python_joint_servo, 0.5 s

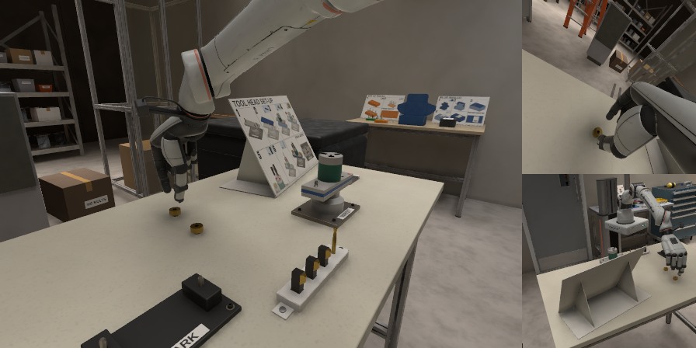R joints 29 61 47 -7 38 -14, 840 -398 66, 4 -1 -100, 89 -45 4, 23, tips 21 35 177, 21 98 178, 9 62 105, -14 57 94, -30 56 85. Torso joints 538. Base. Camera 417 89 296, 36 -88 -30, -93 -38 0
arm.servo_j([0.504, 1.068, 0.822, -0.117, 0.657, -0.242])
arm.gripper.move(0.023)
arm.move_thumb(0.021, 0.035, 0.177)
arm.move_index(0.021, 0.098, 0.178)
arm.move_middle(0.009, 0.062, 0.105)
arm.move_ring(-0.014, 0.057, 0.094)
arm.move_little(-0.030, 0.056, 0.085)
torso.move(0.538)
base.move(0.000, 0.000, 0.000)

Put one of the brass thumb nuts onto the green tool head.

arm.servo_j([0.502, 1.103, 0.846, -0.108, 0.588, -0.220])
arm.gripper.move(0.016)
arm.move_thumb(0.021, 0.038, 0.177)
arm.move_index(0.021, 0.094, 0.178)
